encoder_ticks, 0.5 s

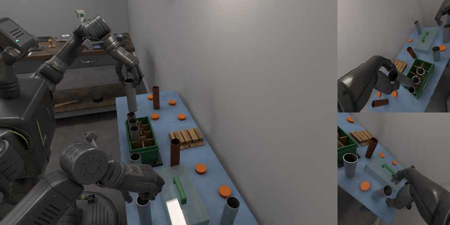R joints 103 89 -72 128 -94 76 -150, 407 -346 171, 0 0 -100, 98 17 0, 51, tips 15 13 124, 24 80 126, 6 80 125, -10 41 66, -22 39 59. L joints 136 37 -87 111 99 -77 50, 429 50 310, 1 0 -100, -87 49 -1, 30, tips 14 -25 124, 24 -71 125, 6 -69 124, -10 -42 56, -22 -42 51. Torso joints 191. Base. Camera 398 -667 659, 21 79 -57, 97 -26 0
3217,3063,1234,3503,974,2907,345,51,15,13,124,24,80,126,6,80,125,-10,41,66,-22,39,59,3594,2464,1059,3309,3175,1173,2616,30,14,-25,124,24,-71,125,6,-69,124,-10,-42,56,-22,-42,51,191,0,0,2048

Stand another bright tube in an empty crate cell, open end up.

3217,3061,1234,3503,974,2908,347,52,15,13,124,24,80,126,6,80,125,-10,41,66,-21,39,59,3600,2255,1041,3221,3132,1209,2741,16,16,-43,119,22,-60,123,6,-62,122,-11,-42,56,-21,-42,51,191,0,0,2048
